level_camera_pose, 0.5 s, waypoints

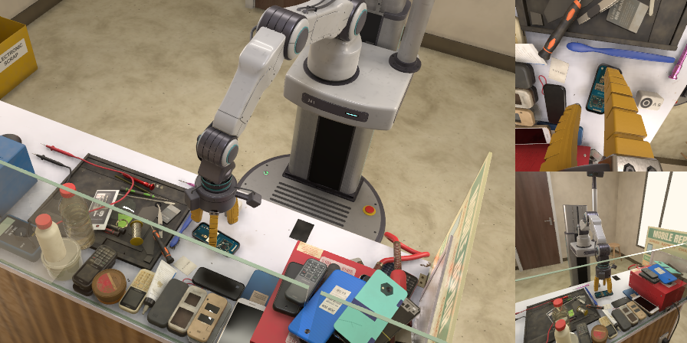R -40 1003 760, -3 100 -5, 0 5 100, 69. Camera 1049, 4 73 68, 100 -6 0
R490751440497600495500505600069

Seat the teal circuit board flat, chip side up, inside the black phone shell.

R492741444478591465497535594086
